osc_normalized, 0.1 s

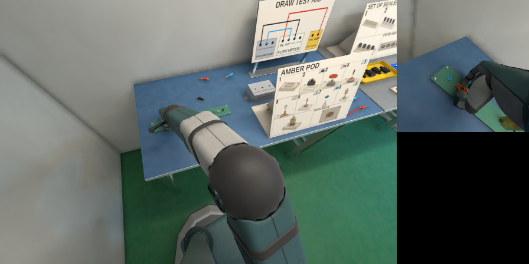R 1 656 2, -12 1 -99, 10 100 0, 5, tips 18 31 106, 18 59 108, 7 43 72. Base. Head 64 60. Camera -31 233 625, 22 44 -87, 90 -44 0

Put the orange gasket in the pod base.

[0.000, 0.000, 0.000, 0.000, 0.000, 0.000, 1.00, 0.000, 0.000, 0.000, 0.000, 0.000, 0.000, 0.000, 0.001, -0.014, 0.000, 0.000, 0.000, 0.000, 0.000]
